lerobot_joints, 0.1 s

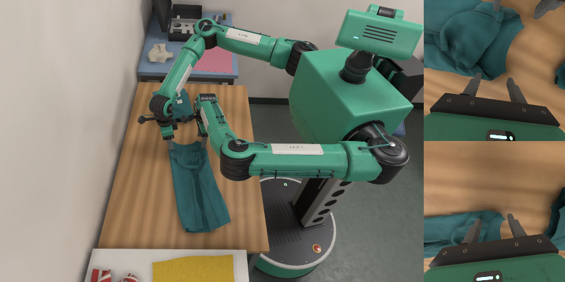R joints 93 38 -113 90 -82 71 48, 616 -226 48, -9 4 -100, 0 -100 -4, 60. L joints 86 -13 -105 80 84 -78 94, 477 -209 47, 9 5 -100, -1 -100 -5, 60. Torso joints 623. Base. Camera 684 582 999, -20 -62 -76, -97 25 5
{"right_j1.pos": 93.0, "right_j2.pos": 38.5, "right_j3.pos": -113.1, "right_j4.pos": 89.8, "right_j5.pos": -82.1, "right_j6.pos": 70.5, "right_j7.pos": 48.3, "right_grip.pos": 55, "left_j1.pos": 86.4, "left_j2.pos": -13.0, "left_j3.pos": -105.5, "left_j4.pos": 79.7, "left_j5.pos": 83.9, "left_j6.pos": -77.8, "left_j7.pos": 93.7, "left_grip.pos": 54, "t1.pos": 623.1, "forward.pos": 0.0, "left.pos": 0.0, "turn_left.pos": 0.0}

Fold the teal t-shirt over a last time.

{"right_j1.pos": 91.5, "right_j2.pos": 37.7, "right_j3.pos": -114.4, "right_j4.pos": 88.7, "right_j5.pos": -82.9, "right_j6.pos": 68.2, "right_j7.pos": 48.1, "right_grip.pos": 55, "left_j1.pos": 84.5, "left_j2.pos": -13.2, "left_j3.pos": -106.9, "left_j4.pos": 78.7, "left_j5.pos": 82.2, "left_j6.pos": -76.2, "left_j7.pos": 93.6, "left_grip.pos": 54, "t1.pos": 626.8, "forward.pos": 0.0, "left.pos": 0.0, "turn_left.pos": 0.0}
